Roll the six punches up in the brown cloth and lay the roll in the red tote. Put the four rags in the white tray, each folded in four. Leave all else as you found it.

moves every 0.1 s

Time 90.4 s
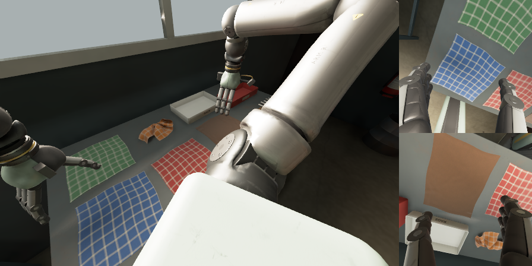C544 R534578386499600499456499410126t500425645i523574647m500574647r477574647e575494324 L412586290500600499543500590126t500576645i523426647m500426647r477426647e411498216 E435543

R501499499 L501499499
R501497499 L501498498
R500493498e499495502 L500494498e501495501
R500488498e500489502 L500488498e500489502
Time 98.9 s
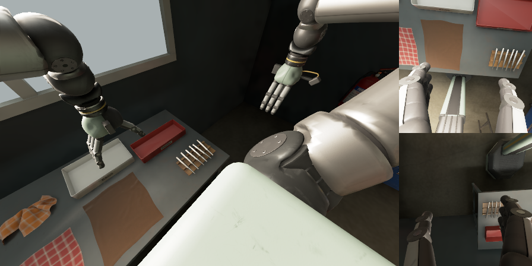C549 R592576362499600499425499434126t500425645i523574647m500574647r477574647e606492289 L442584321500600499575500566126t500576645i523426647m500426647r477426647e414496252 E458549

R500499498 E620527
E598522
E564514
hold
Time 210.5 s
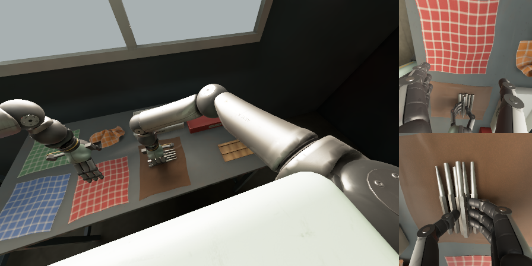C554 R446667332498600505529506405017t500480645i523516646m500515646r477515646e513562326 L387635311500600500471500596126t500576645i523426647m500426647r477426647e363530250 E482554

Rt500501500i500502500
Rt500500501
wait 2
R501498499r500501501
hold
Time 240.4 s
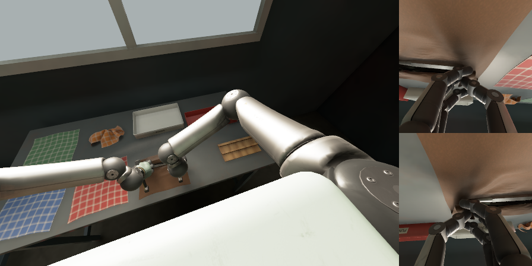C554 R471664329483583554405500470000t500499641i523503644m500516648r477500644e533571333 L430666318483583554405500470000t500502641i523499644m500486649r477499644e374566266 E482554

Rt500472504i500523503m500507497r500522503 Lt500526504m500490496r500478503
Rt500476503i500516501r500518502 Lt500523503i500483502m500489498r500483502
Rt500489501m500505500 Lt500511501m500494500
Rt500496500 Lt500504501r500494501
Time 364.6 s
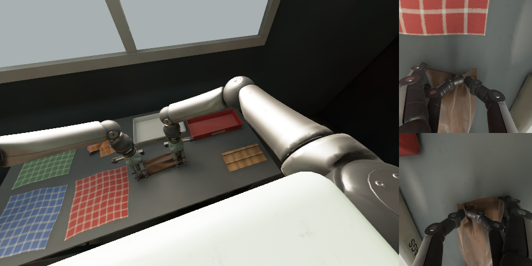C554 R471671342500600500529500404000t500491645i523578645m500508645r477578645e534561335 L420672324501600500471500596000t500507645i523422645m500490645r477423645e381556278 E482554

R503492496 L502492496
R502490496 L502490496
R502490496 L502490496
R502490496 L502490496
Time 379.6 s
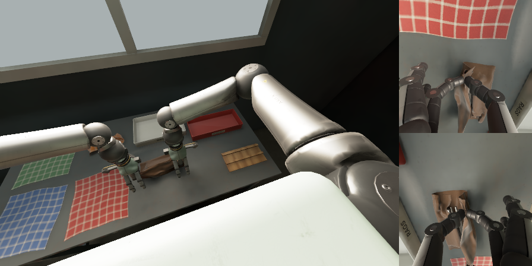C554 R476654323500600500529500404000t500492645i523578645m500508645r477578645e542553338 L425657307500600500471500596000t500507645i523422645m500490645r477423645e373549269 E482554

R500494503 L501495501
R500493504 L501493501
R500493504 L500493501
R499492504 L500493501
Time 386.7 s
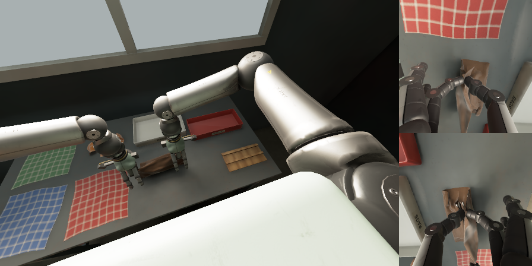C554 R475646328500600500529500404000t500492645i523578645m500508645r477578645e541545338 L424649309500600500471500596000t500507645i523422645m500490645r477423645e373544269 E482554

R501491501 L501490500
R500491501 L501490501m500534479
R500491501 L501491501
R501491501e498489499 L500492500
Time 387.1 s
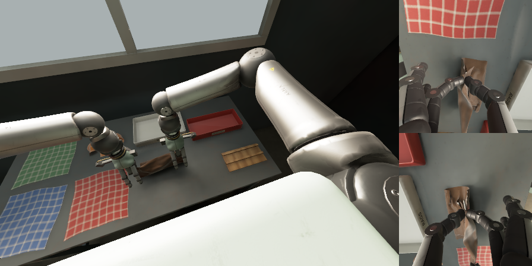C554 R475643328500600500529500404000t500492645i523578645m500508645r477578645e542543338 L424646310501600500471500596000t500507645i523422645m500490645r477423645e372543269 E482554

R501494500 L500494500
hold
hold
hold
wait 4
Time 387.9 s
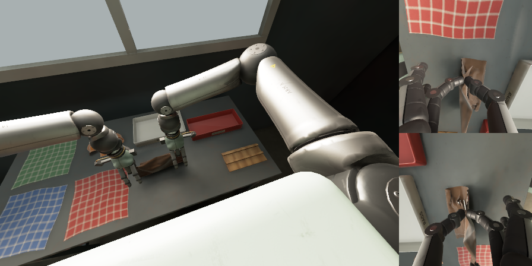C554 R475641329500600500529500404000t500492645i523578645m500508645r477578645e541541338 L424645310500600500471500596000t500507645i523422645m500490645r477423645e372542268 E482554

hold
hold
hold
hold
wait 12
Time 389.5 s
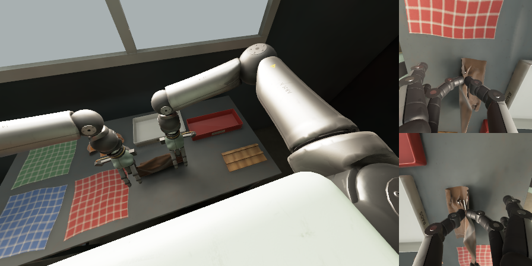C554 R475641329500600500529500404000t500492645i523578645m500508645r477578645e541541338 L424645310500600500471500596000t500507645i523422645m500490645r477423645e372542268 E482554

hold
hold
hold
hold
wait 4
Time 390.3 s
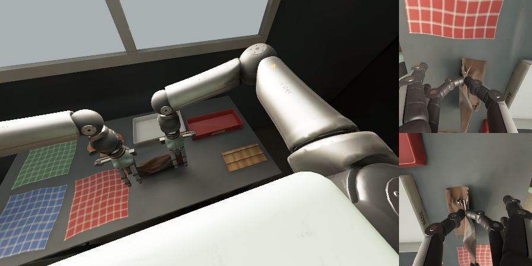C554 R475641329500600500529500404000t500492645i523578645m500508645r477578645e541541338 L424645310500600500471500596000t500507645i523422645m500490645r477423645e372542268 E482554

hold
hold
hold
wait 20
R501497500e500495500 L501497499
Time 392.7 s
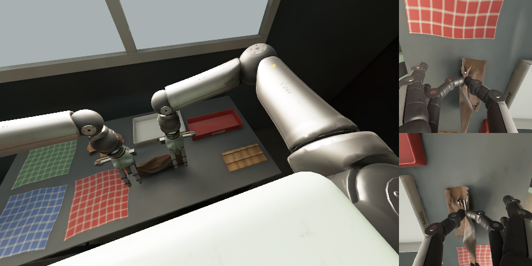C554 R475641329500600500529500404000t500492645i523578645m500508645r477578645e541541338 L424645310500600500471500596000t500507645i523422645m500490645r477423645e372542268 E482554

R501495500e498491499 L501495499
R501493500e498489499 L501494499
R501494499e498491499 L501494499
R501494499e499492499 L501494499
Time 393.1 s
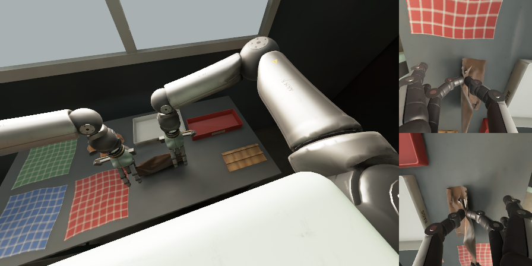C554 R475639329500600500529500404000t500492645i523578645m500508645r477578645e541536338 L424643310500600500471500596000t500507645i523422645m500490645r477423645e372541268 E482554

R501495500 L501494499
R501494501 L501493500
R501494500 L501494500
R501496499 L502496499
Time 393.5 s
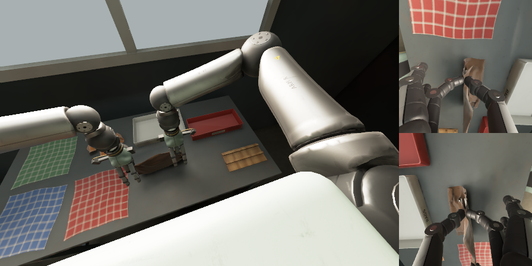C554 R474637329500600500529500404000t500492645i523578645m500508645r477578645e541534337 L424640310500600500471500596000t500507645i523422645m500490645r477423645e372539268 E482554

hold
hold
hold
hold
L501499499
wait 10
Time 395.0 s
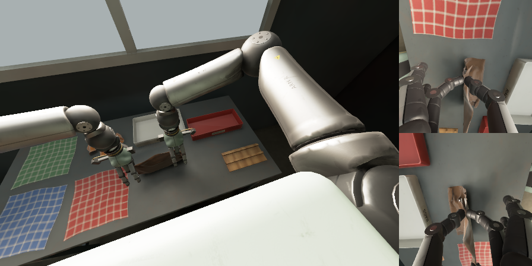C554 R474637329500600500529500404000t500492645i523578645m500508645r477578645e541534337 L424640310500600500471500596000t500507645i523422645m500490645r477423645e372539268 E482554

R501497500 L501497500
R501496501 L500496501
R501496502 L500495502
R500496502 L500495501
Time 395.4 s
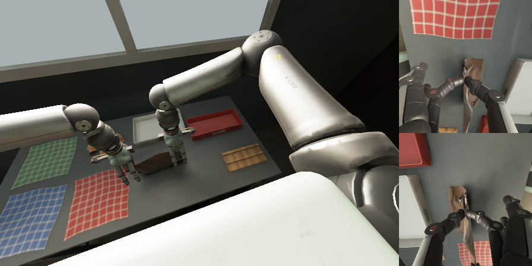C554 R474636330500600500529500404000t500492645i523578645m500508645r477578645e541533337 L424639310500600500471500596000t500507645i523422645m500490645r477423645e372539268 E482554

R500495502 L501495501
R501495502 L501496501
R501496502 L500495502
R500496501 L500495502
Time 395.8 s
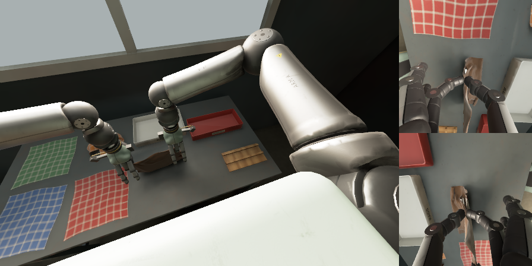C554 R474634331500600500529500404000t500492645i523578645m500508645r477578645e541533337 L424637311501600500471500596000t500507645i523422645m500490645r477423645e372538268 E482554

R500495501 L500495501
R501496501 L501495501
R501497501
hold
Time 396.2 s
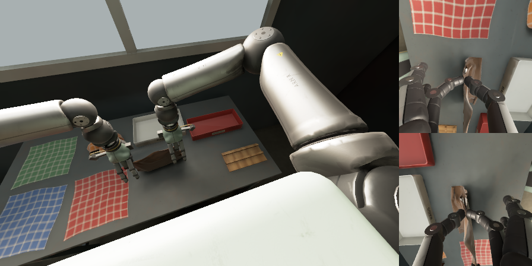C554 R474633332500600500529500404000t500492645i523578645m500508645r477578645e541532337 L424636312500600500471500596000t500507645i523422645m500490645r477423645e372537268 E482554

hold
hold
hold
hold
L501499499
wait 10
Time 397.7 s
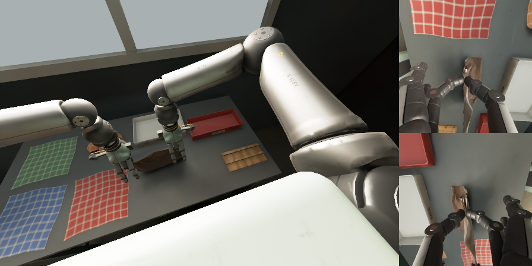C554 R474633332500600500529500404000t500492645i523578645m500508645r477578645e541532337 L424636312500600500471500596000t500507645i523422645m500490645r477423645e372537268 E482554

hold
hold
hold
hold
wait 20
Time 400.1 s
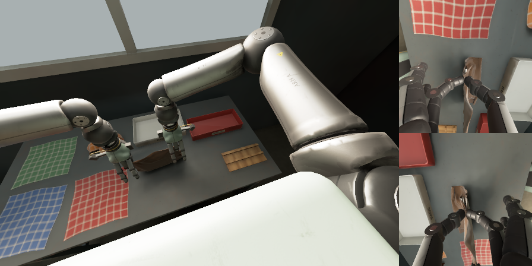C554 R474633332500600500529500404000t500492645i523578645m500508645r477578645e541532337 L424636312500600500471500596000t500507645i523422645m500490645r477423645e372537268 E482554

hold
hold
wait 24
R501498500 L501497500
R501496500 L500495500
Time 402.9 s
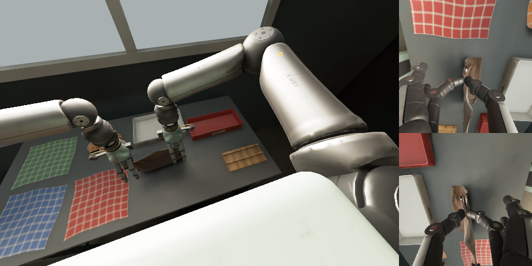C554 R474633332500600500529500404000t500492645i523578645m500508645r477578645e541532337 L424636312500600500471500596000t500507645i523422645m500490645r477423645e372537268 E482554

R501495500 L500495501e502492502
R501495500 L501495501e503489503
R501495501 L501495501e505489504
R501495501 L501495501e504491503
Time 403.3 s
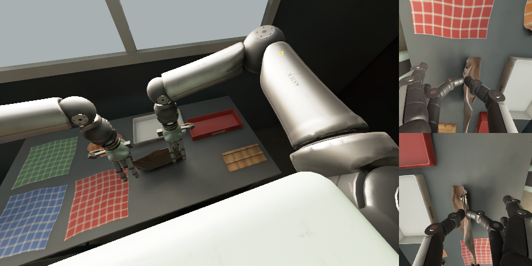C554 R473632332500600500529500404000t500492645i523578645m500508645r477578645e541531337 L423635313500600500470500596000t500507645i523422645m500490645r477423645e373534268 E482554

R501495501 L500494500e503495502
R501495500 L500495500
L501497500
hold
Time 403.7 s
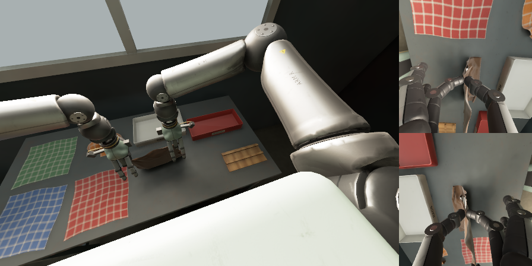C554 R473630333500600500529500404000t500492645i523578645m500508645r477578645e541530337 L423633314500600500471500596000t500507645i523422645m500490645r477423645e373532268 E482554

hold
hold
hold
hold
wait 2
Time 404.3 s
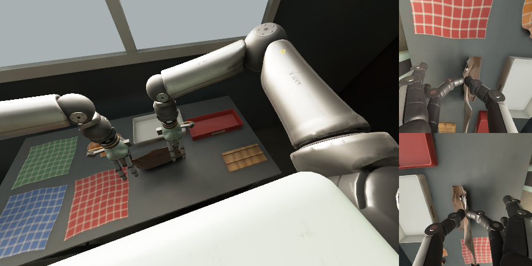C554 R473630333500600500529500404000t500492645i523578645m500508645r477578645e541530337 L423633314500600500471500596000t500507645i523422645m500490645r477423645e373532268 E482554

hold
hold
hold
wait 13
R500499505 L499499504
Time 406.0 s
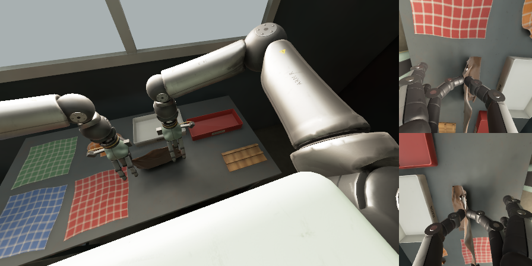C554 R473630333500600500529500404000t500492645i523578645m500508645r477578645e541530337 L423633314500600500471500596000t500507645i523422645m500490645r477423645e373532268 E482554

R498499510 L497499510
R497500513 L497500513
R497501513 L497500512
R497501512 L497500512
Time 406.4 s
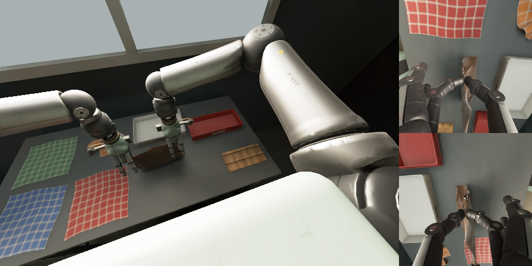C554 R472630338500600500529500404000t500492645i523578645m500508645r477578645e540530337 L421633319501600500470500596000t500507645i523422645m500490645r477423645e375532270 E482554

R497501511 L497501511
R498502511 L497502511
R498503511 L497502511
R497504512 L498502511
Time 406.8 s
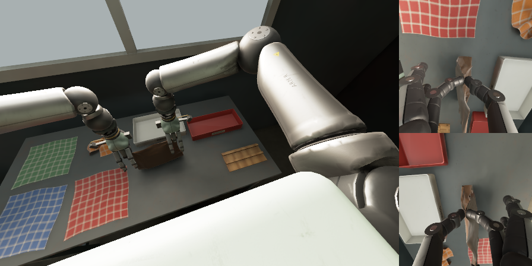C554 R470632343500600500529500404000t500492645i523578645m500508646r477578645e538531337 L420634324501600500470500596000t500507645i523422645m500490645r477423645e376533272 E482554

R497504512 L498503511
R498504511 L497504510
R498505510 L497505510
R498506510 L498505509
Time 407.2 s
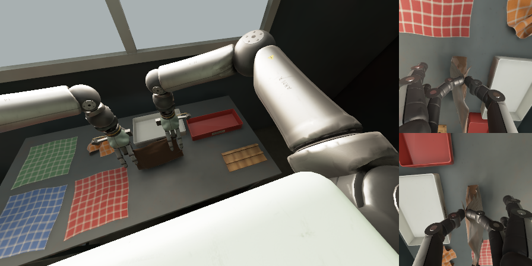C554 R469634348500600500529500404000t500492645i523578645m500508645r477578645e536533336 L418637329501600500471500596000t500507645i523422645m500490645r477423645e378534275 E482554

R498506510 L498506509
R498506510 L497506509
R498507510 L498506509
R498507510 L499506509
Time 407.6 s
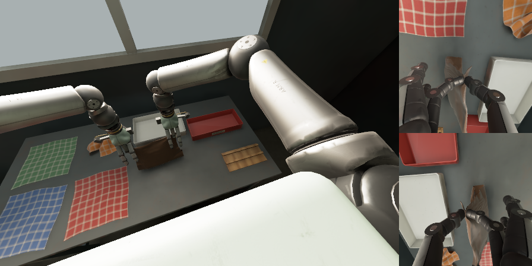C554 R467637353500600500529500404000t500492645i523578645m500508645r477578645e533536336 L417640333501600500470500596000t500507645i523422645m500490645r477423645e380536277 E482554

R498507509 L498506509
R499508509 L498507508
R499509508 L499507507
R498509508 L499508507
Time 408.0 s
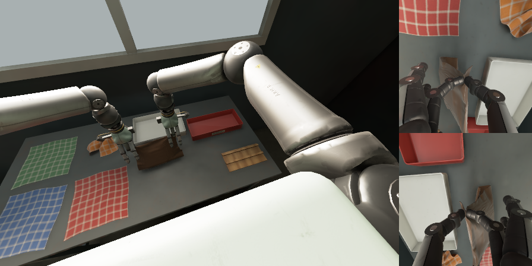C554 R466641357500600500529500404000t500492645i523578645m500508645r477578645e530539335 L416643337501600500470500596000t500507645i523422645m500490645r477423645e382538279 E482554

R498509508 L498509507
R499509507 L498509507
R499510507 L499509506
R499510507 L499509505
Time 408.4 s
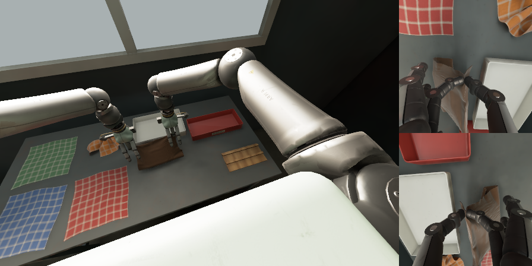C554 R465646361500600500529500404000t500492645i523578645m500508645r477578645e527542334 L415648340501600500471500596000t500507645i523422645m500490645r477423645e384541282 E482554

R500511506 L499510505
R500511504 L499510505
R500511504 L500510504
R500511504501500500500 L500510503e508505506
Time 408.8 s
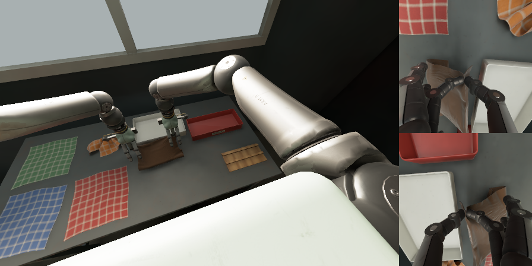C554 R464650363500600500529500404000t500492645i523578645m500508645r477578645e525546333 L414652342501600500470500596000t500507645i523422645m500490645r477423645e386544284 E482554

R500512503 L499510503
R500512503 L500510504
R500510503 L500509503
R501506501 L501505501
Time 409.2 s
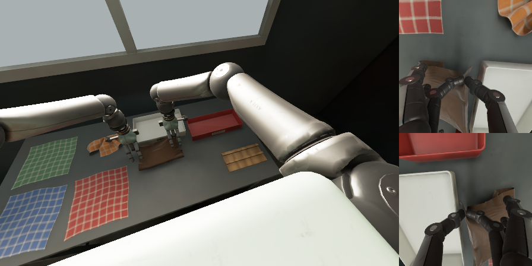C554 R463656365500600500529500404000t500492645i523578645m500508645r477578645e522550332 L414657344501600500471500596000t500507645i523422645m500490645r477423645e389546285 E482554

hold
hold
hold
L501499499
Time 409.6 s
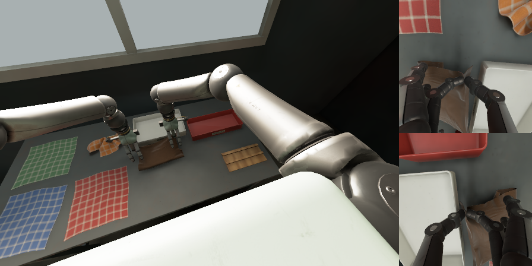C554 R463657365500600501529501404000t500492645i523578645m500508645r477578645e522550332 L414658344501600500470500596000t500507645i523422645m500490645r477423645e389547286 E482554

hold
hold
R502500498 L501502500
R502501497 L501506500
R502502497 L501508500
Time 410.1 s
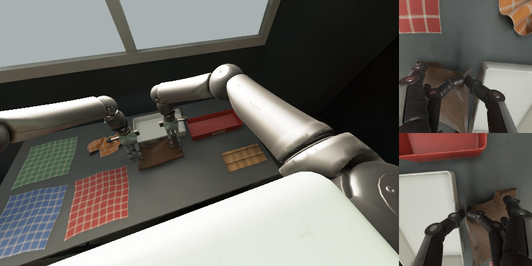C554 R463657365500600501529501404000t500492645i523578645m500508645r477578645e522550332 L414659345501600500470500596000t500507645i523422645m500490645r477423645e389548286 E482554

R502502497 L501508500
R502502496 L501507499
R502502496 L501506499
L500503500
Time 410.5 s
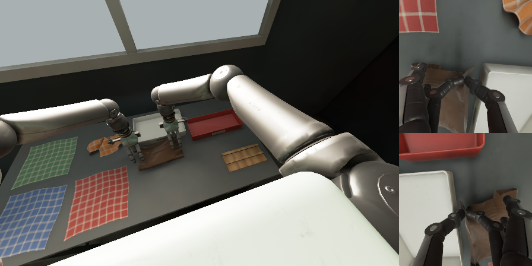C554 R464659364500600501529501404000t500492645i523578645m500508645r477578645e522551332 L414663345501600500470500596000t500507645i523422645m500490645r477423645e390550286 E482554

hold
L501499499
hold
hold
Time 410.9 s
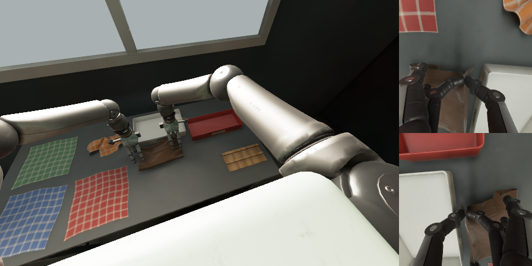C554 R464659364500600501529501404000t500492645i523578645m500508645r477578645e522551332 L413663345501600500470500596000t500507645i523422645m500490645r477423645e390550286 E482554

R502498499t500524485m500465477 L501498499m500534479
R502497500t500514491i500506497m500476486r500506497 L501496499t500487491i500494497m500523487r500493497
R501496500t500493498i500514492m500501497r500515491 L501494500t500508498i500483490m500500498r500483491
R501496500t500479500i500523485m500519501r500519489 L501494500t500523500i500483490m500482501r500481489
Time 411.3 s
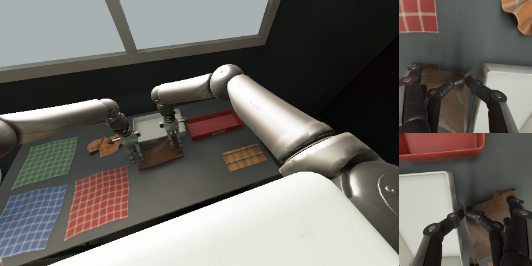C554 R464658364500600501529501404001t500489643i523586641m500508644r477586641e523551332 L413662345501600500470500596001t500509643i523413640m500491644r477412640e390550286 E482554

R501496499t500476501m500524502r500516489 L501495499t500525501i500487491m500478502r500484490
R501496500t500479501i500512491m500523502r500512491 L501495499t500522502i500489491m500479503r500489492
R501496500t500490501i500506495m500511501 L501495499t500511500i500491493m500490501r500493494
Rm500503500r500504496 L501495499t500504500m500497500
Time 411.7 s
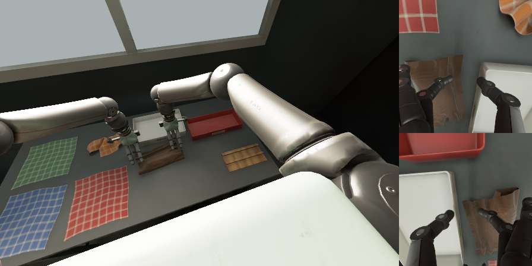C554 R464657365500600501529501404045t500468645i523602630m500531646r477599633e523550332 L413660345501600500470500596045t500532645i523399630m500469647r477399630e389549286 E482554

R501497499r500504496 L501495499
R501496499m500499500 L501495499m500501500
R501496499r500502498 L501495499
R502496500r500505496 L501495500
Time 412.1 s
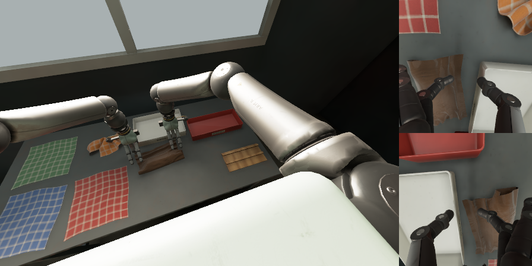C554 R463656365500600501529501404045t500468645i523603629m500531646r477598634e523549333 L413659345501600500470500596045t500532645i523397629m500470646r477397629e389548286 E482554

R502496500 L501495500
R501497499 L501495500
R501498499
hold
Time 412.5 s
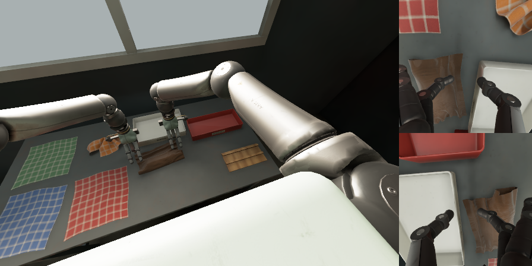C554 R464655365500600501529501404044t500468645i523603629m500530646r477601630e523549333 L413657346501600500470500596044t500532645i523397629m500470647r477397629e389547286 E482554

R501499499
hold
R502499497 L502499497
R504499490 L505497491
R507498481 L508496485
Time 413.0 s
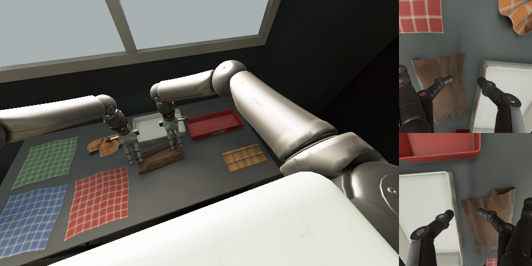C554 R464655362500600501529501404044t500468645i523603629m500530646r477602630e524548333 L414657343501600500470500596044t500532645i523397629m500470647r477397629e388546285 E482554

R509498474 L510496480
R510500472e512496505 L511498476
R510502472 L512500476
R509504472499500500500 L513503476
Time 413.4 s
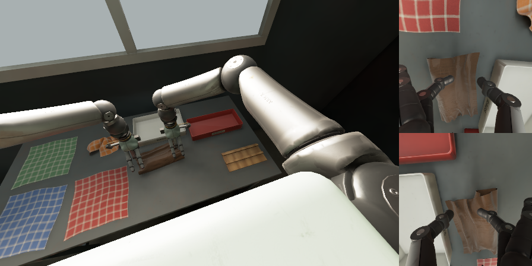C554 R468655351500600501529501404044t500468645i523603629m500530646r477602630e530546336 L419657334500600500470500596044t500532645i523397629m500470647r477397629e384546281 E482554

R510506473 L512504475e495500496
R509506474 L512504476e496500497
R508504477 L510503480e496503496
R507503481 L509503483
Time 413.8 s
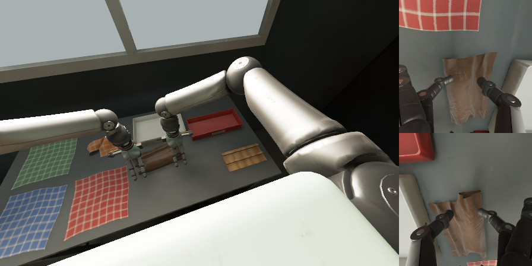C554 R471658342500600500529500404044t500468645i523603629m500530646r477602630e534548337 L422659325500600500470500596044t500532645i523397629m500470647r477397629e381546279 E482554

R505501489 L505501490
hold
hold
hold
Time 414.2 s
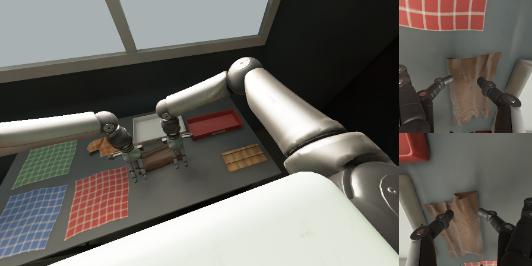C554 R472658339500600500529500404044t500468645i523603629m500530646r477602630e535548337 L423659323500600500470500596044t500532645i523397629m500470647r477397629e380547278 E482554

R501504499t500503499m500498500 L501504498t500502500m500498500
R501508498m500497499 L501508497
R501510498t500512497i500496503m500484496r500499501 L501510496
R501509499t500502500i500500501m500498500r500501499 L501509496
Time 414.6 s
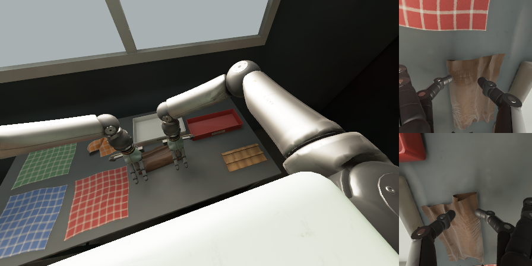C554 R472662339500600500529500404031t500473644i523601630m500523645r477601630e535550337 L423663322500600500470500596047t500533645i523397629m500469647r477397629e380549278 E482554

R501509499t500508499i500498501m500489498r500499500 L501510496
R501508498t500497501i500502498m500506502r500501498 L501508497
R501505498r500503497 L501505498
R501501499i500502499r500504496
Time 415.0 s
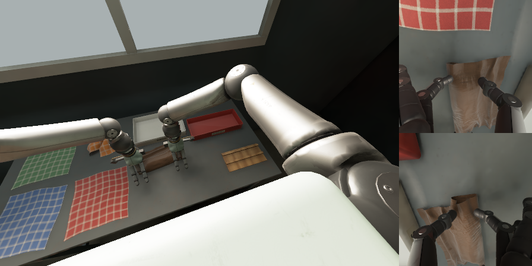C554 R472665338500600500529500404034t500473644i523602629m500525646r477599632e534553336 L423666321501600500471500596048t500533645i523397629m500468647r477397629e380551278 E482554

Rr500504496 L501499499
Rr500504496
Rr500504496 L501499499
R501504499r500504496 L501504499
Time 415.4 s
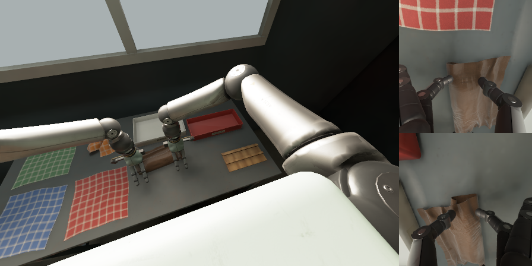C554 R472665339500600500529500404037t500472645i523603629m500527646r477599633e534553336 L423666321501600500471500596048t500534645i523397629m500468647r477397629e380551278 E482554

R501508499 L501509499
R501510499 L500511500
R501509500 L500509500
Rr500504496
